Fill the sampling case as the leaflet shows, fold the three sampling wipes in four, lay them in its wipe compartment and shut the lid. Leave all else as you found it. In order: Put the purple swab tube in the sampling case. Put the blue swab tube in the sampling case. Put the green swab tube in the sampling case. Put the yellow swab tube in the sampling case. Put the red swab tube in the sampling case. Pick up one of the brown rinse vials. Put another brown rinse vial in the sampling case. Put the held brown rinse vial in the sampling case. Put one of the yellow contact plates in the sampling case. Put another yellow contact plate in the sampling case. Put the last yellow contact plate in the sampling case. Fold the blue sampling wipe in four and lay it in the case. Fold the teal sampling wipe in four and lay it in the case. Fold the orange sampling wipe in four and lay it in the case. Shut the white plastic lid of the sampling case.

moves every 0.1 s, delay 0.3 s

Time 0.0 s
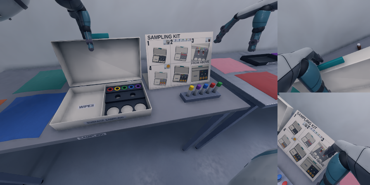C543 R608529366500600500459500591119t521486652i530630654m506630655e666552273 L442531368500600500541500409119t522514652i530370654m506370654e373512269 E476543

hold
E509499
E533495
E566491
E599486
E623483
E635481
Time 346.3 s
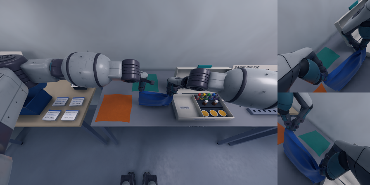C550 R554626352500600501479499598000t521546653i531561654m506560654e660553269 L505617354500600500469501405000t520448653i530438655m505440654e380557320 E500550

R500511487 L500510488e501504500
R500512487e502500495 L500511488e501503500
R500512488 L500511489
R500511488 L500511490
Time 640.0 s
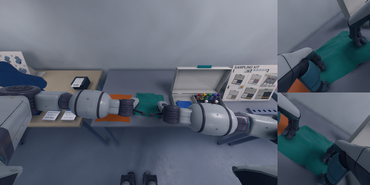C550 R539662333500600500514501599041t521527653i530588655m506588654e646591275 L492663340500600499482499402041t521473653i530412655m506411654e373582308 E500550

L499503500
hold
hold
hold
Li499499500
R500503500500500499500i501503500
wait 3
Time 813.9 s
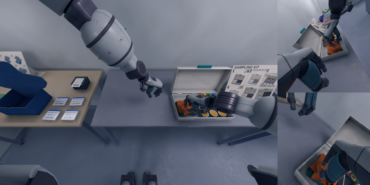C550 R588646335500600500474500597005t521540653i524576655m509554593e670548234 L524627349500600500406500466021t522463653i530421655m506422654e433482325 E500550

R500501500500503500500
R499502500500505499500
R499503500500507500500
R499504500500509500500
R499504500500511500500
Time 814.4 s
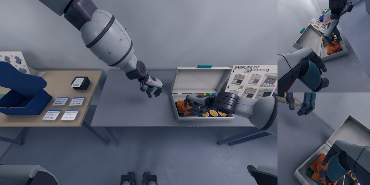C550 R589646335500600500477500597005t521540653i524576655m509554593e670549234 L524627349500600500406500466021t522463653i530421655m506422654e433481325 E500550

R499504500501512500500
R500504500501513499500
R500504500500513499500
R499505500500512500500
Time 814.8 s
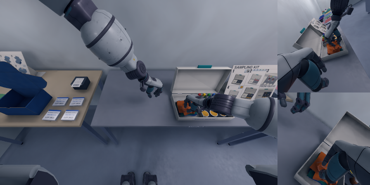C550 R588648335500600500492500600005t521540653i524576655m509554593e670551237 L524627349500600500406500466021t522463653i530421655m506422654e433481325 E500550

R499506500500512500500e497505513
R499506500500512499500
R499507500500511499500
R499509499500510500500
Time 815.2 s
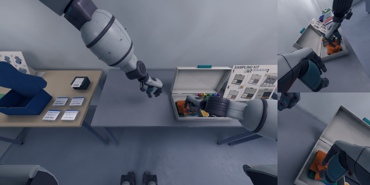C550 R588650335500600500511500599005t521540653i524576655m509554593e669553241 L524627349500600500406500466021t522463653i530421655m506422654e433481325 E500550

R500509500500507500500
R500507500500505499500
R500505500500503499500
R499503500500502500500
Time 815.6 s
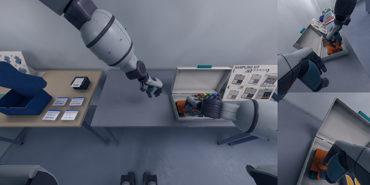C550 R588653335500600500527500596005t521540653i524576655m509554593e668556245 L524626349500600500406500466021t522463653i530421655m506422654e433481325 E500550

hold
hold
hold
R500501500500501500500
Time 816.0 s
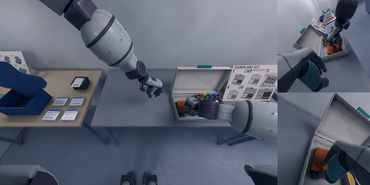C550 R588655335500600500531500595005t521540653i524576655m509554593e667558247 L524626349500600500406500466021t522463653i530421655m506422654e433481325 E500550

R500502501499502500500
R499503502
R499502502500502500500
hold
L500500500
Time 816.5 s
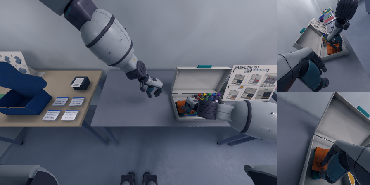C550 R587655335500600500533500594005t521540653i524576655m509554593e667558248 L524626349500600500406500466021t522463653i530421655m506422654e433481325 E500550

R500500500
hold
Rt500501500i500499500
Rt500504500i501495500
hold
Rt500504500i501495500
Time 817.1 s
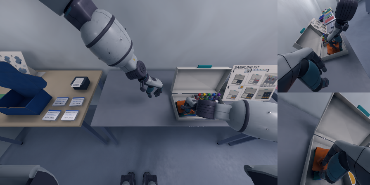C550 R587656336500600500535500594005t521540653i524576655m509554593e666559249 L524626349500600500406500466021t522463653i530421655m506422654e433481325 E500550

Rt500504500i500495500
Rt500504500
Rt500504500i501495500
Rt500504500i501495500
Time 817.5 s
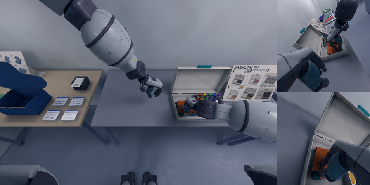C550 R587656336500600500535500594000t522545653i524571655m509554593e666559249 L524626349500600500406500466021t522463653i530421655m506422654e433481325 E500550

Rt500504500i501495499
Rt500505500i501494499
Rt500506499i501494498
Rt500505498
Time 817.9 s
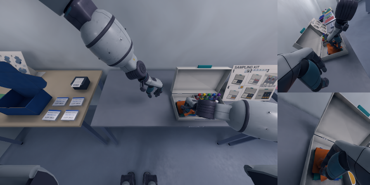C550 R587656336500600500535500594000t522547654i525567656m509554593e666559249 L524626349500600500406500466021t522463653i530421655m506422654e433481325 E500550

Rt501512496i502487496m500500497
Rt502519493i503480493m500499496
Rt502520493i503479492
Rm500500496
Rt502521493m500500496
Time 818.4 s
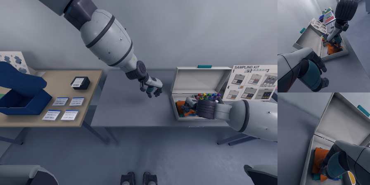C550 R587656336500600500535500594000t522548654i525566655m509554591e666559249 L524626349500600500406500466021t522463653i530421655m506422654e433481325 E500550

Rm500500496
Rm500500496
Rm500500496
Rm500500496
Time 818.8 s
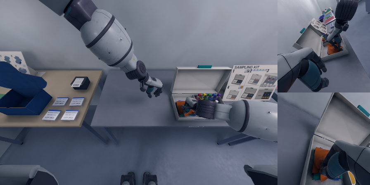C550 R587656336500600500535500594000t521548654i525565655m509554586e666559249 L524626349500600500406500466021t522463653i530421655m506422654e433481325 E500550

Rm500500496
Rm500501497
hold
Rm500502499
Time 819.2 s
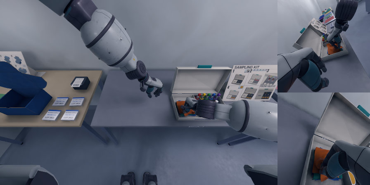C550 R587656336500600500535500594000t521549654i525565655m509554581e666559249 L524626349500600500406500466021t522463653i530421655m506422654e433481325 E500550

R500499500
R500497500
R499495499500501500500
R499494499
R499494499500502500500
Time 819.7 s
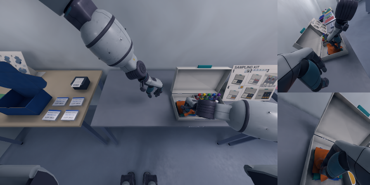C550 R587656336500600500535500594000t521549654i525565655m509556579e667559248 L524626349500600500406500466021t522463653i530421655m506422654e433481325 E500550

R499494499
R499495500
R499497500500501500500
hold
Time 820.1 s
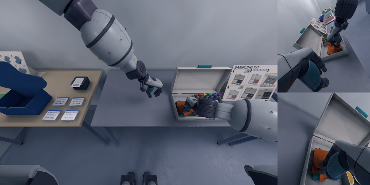C550 R587653335500600500537500593000t521549654i525565655m509556579e667558248 L524626349500600500406500466021t522463653i530421655m506422654e433481325 E500550

hold
R500500500
hold
hold
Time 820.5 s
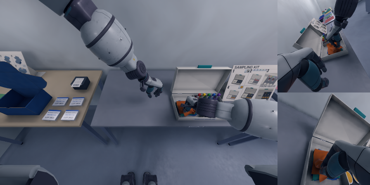C550 R587652335500600500537500593000t521549654i525565655m509556579e667558248 L524626349500600500406500466021t522463653i530421655m506422654e433481325 E500550

R500499500500501500500
R500498499500502500500
R499496498500504499500
R497495498500506499500
R496493498500508500500
R496493497500508500500
R497494497499509500500
